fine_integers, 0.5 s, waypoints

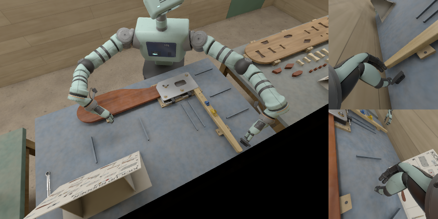R 605 -237 110, 0 0 -100, 40 92 0, 17, tips 13 24 105, 17 54 106, 3 55 105. L 623 511 85, 9 10 -99, -75 66 -1, 26, tips 13 -22 103, 18 -58 104, 4 -61 105. Base. Camera 958 120 845, -51 -7 -85, -10 99 -3
60490,-23703,10993,-6364,-30723,-12,1732,1277,2444,10451,1735,5391,10559,311,5482,10550,62348,51145,8471,-12392,27493,756,2582,1300,-2151,10349,1784,-5847,10438,354,-6138,10463,0,0,0

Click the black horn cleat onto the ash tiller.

60462,-23717,11010,-6360,-30717,-29,1791,1293,2439,10449,1732,5371,10563,308,5508,10551,62913,51945,5970,-12291,27285,950,3289,1300,-1651,10449,1784,-6247,10538,354,-6238,10563,4,-1,-1
